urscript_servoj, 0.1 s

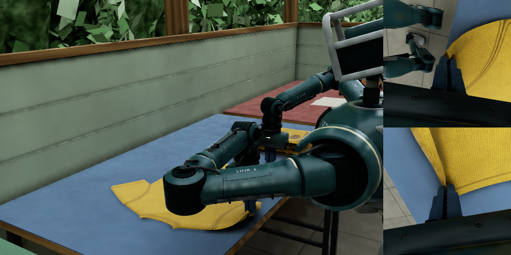R joints 120 54 -123 123 -80 74 -28, 377 -223 822, 0 1 -100, 100 0 0, 3. L joints 84 43 -79 135 97 -97 2, 284 129 833, -9 -1 -100, 100 1 -9, 3. Torso joints 245. Base. Camera -165 1082 1354, 53 -80 -27, -84 -55 -2
servoj([2.0935, 0.9468, -2.1507, 2.1446, -1.3911, 1.2893, -0.4823]) # right
rq_move(247) # right
servoj([1.4644, 0.7576, -1.3828, 2.3526, 1.6874, -1.6987, 0.0430]) # left
rq_move(247) # left
set_torso([0.245])
set_base([0.000, 0.000, 0.0000])

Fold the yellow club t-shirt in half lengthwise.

servoj([2.1070, 0.9777, -2.1516, 2.2047, -1.4013, 1.2994, -0.4497]) # right
rq_move(254) # right
servoj([1.4639, 0.7566, -1.3748, 2.3934, 1.7147, -1.6974, 0.0791]) # left
rq_move(252) # left
